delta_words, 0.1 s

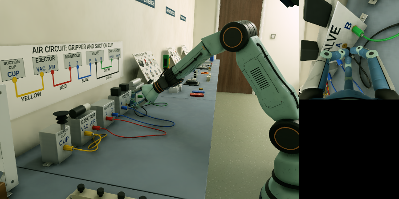R -84 324 1133, -78 58 24, 56 81 -17, 6, tips 0 -8 143, 12 4 144, -12 4 144. Base. Camera 371, 0 26 97, 100 0 0

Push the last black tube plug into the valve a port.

R left 6 away 2 open 9t500504498i467492474m533493475 B500500500
